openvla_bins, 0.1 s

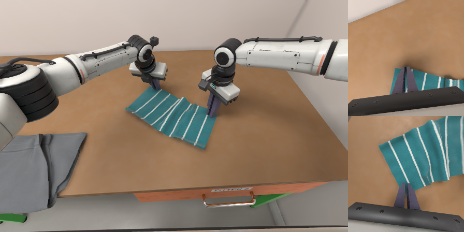R 148 -12 639, 0 61 79, -54 -67 51, 7. L -80 -134 729, 9 25 96, 97 18 -14, 7. Base. Head -1 53. Camera 1323, 0 -61 -80

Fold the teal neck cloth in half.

128 128 128 128 128 128 17 128 128 128 128 128 128 17 128 128 128 128 128
